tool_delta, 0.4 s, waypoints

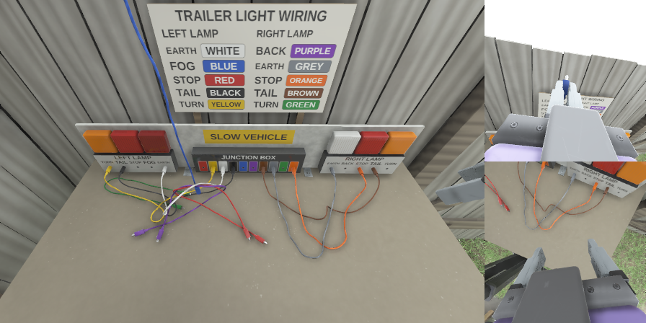R 408 319 243, -21 93 32, 84 0 54, 80. L -153 -150 342, 14 8 99, 99 -1 -14, 11. Base. Head 0 46. Camera 621, 0 72 69, 100 0 0

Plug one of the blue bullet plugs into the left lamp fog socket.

R500500500 L420354412541489495489 B500500500
